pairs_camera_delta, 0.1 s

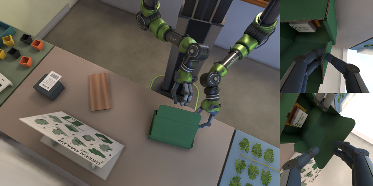R 184 39 903, -12 99 3, 53 9 -85, 34, tips 0 -26 146, 12 25 147, -12 25 147. L 283 163 966, -50 85 17, 84 52 -16, 0, tips 0 5 144, 12 -9 146, -12 -8 146. Base. Camera 1936, 1 -44 -90

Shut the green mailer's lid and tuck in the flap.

R: position x=+22 y=+1 z=-19 rotation rx=-1.4 ry=+11.8 rz=+2.6 thumb thumb_x=+0 thumb_y=-1 thumb_z=+0 index index_x=+0 index_y=+1 index_z=+0 middle middle_x=+0 middle_y=+0 middle_z=+0 | L: position x=+0 y=+1 z=+1 rotation rx=+0.0 ry=+0.1 rz=+0.0 grip=+1 thumb thumb_x=+0 thumb_y=-25 thumb_z=-14 index index_x=+0 index_y=+29 index_z=-18 middle middle_x=+0 middle_y=+23 middle_z=-13 | base forward=+0 left=+0 turn_left=+0.0
